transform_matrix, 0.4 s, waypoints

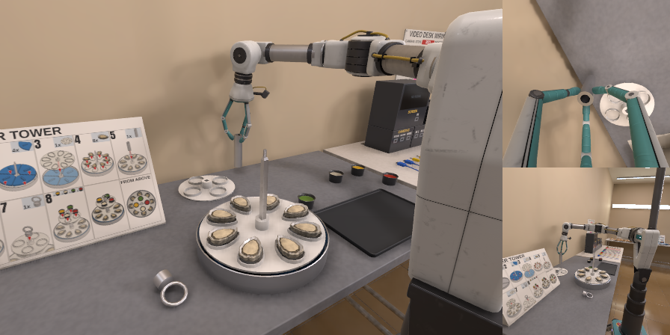R 740 -298 963, 17 -4 -98, -32 94 -10, 27, tips 0 -20 199, 17 10 199, -17 10 199. Base. Camera 14 366 1253, 65 -66 -38, -71 -71 1
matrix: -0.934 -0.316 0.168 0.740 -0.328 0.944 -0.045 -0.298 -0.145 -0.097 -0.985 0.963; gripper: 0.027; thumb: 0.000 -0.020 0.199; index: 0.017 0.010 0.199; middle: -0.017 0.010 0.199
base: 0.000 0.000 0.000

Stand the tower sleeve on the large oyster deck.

matrix: -0.917 -0.362 0.166 0.681 -0.374 0.927 -0.041 -0.256 -0.139 -0.099 -0.985 1.050; gripper: 0.011; thumb: 0.000 -0.007 0.195; index: -0.001 0.000 0.192; middle: 0.000 0.000 0.193
